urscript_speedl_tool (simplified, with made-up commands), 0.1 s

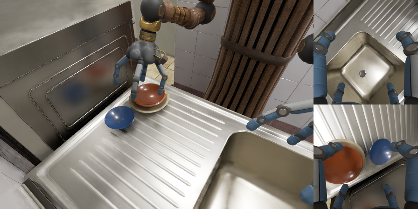R -92 459 546, -25 92 -30, -96 -21 16, 160, tips 0 -90 179, 90 0 179, 0 90 179, -90 0 179. L 283 351 163, -50 84 -20, -71 -26 66, 195, tips 0 110 179, 110 0 179, 0 -110 179, -110 0 179. Camera 593, -3 73 69, 100 4 0

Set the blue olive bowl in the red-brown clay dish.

right: speedl(in_tool([0.121, 0.102, 0.102, -0.07, 0.07, -0.20]), a=5)
right: rq_move(46)
right: set_thumb([0.000, 0.000, 0.000])
right: set_index([0.000, 0.000, 0.000])
right: set_middle([0.000, 0.000, 0.000])
right: set_ring([0.000, 0.000, 0.000])
left: speedl(in_tool([0.000, 0.000, 0.000, 0.00, 0.00, 0.00]), a=5)
left: rq_move(0)
left: set_thumb([0.000, 0.000, 0.000])
left: set_index([0.000, 0.000, 0.000])
left: set_middle([0.000, 0.000, 0.000])
left: set_ring([0.000, 0.000, 0.000])
